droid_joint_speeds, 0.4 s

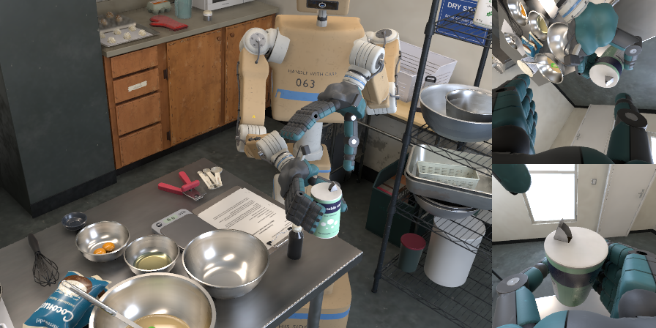R joints 37 5 86 37 -54 65, 770 -38 218, 76 56 -32, 59 -81 -1, 72, tips 0 -51 180, 43 46 183, 14 46 183, -14 46 183, -43 46 183. L joints 81 3 62 28 -97 -46, 742 -67 406, 48 -42 -77, -4 86 -50, 156, tips 0 97 180, 43 -93 183, 14 -93 183, -14 -93 183, -43 -93 183. Torso joints 588. Camera 1987 -273 1113, -85 1 -53, -1 100 3

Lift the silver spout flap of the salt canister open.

[0.13, 0.64, -0.12, 0.52, -0.06, 0.21, 0.64, 0.000, 0.000, 0.000, 0.000, 0.000, 0.000, 0.000, 0.000, 0.000, 0.000, 0.000, 0.000, 0.000, 0.000, 0.000, -0.27, 0.21, 0.62, 0.20, -0.37, 0.08, 0.00, 0.000, 0.000, 0.000, 0.000, 0.000, 0.000, 0.000, 0.000, 0.000, 0.000, 0.000, 0.000, 0.000, 0.000, 0.000, 0.000]
